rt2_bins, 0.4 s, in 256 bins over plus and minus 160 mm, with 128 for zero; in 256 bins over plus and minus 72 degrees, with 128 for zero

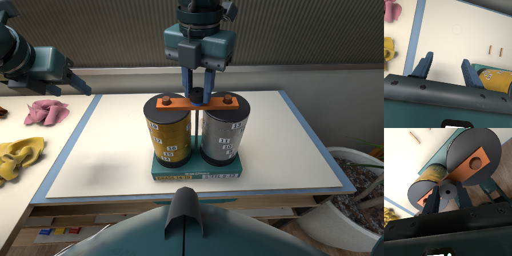R 400 -25 275, 0 -1 -100, -48 -87 0, 33. L 439 265 265, 54 0 -84, 0 -100 0, 60. Base. Head -2 47. Camera 109 -3 480, 68 -2 -73, -3 -100 0

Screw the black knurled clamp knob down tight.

0 128 128 128 128 128 41 185 128 128 128 128 128 128 116 128 128 128 128 128
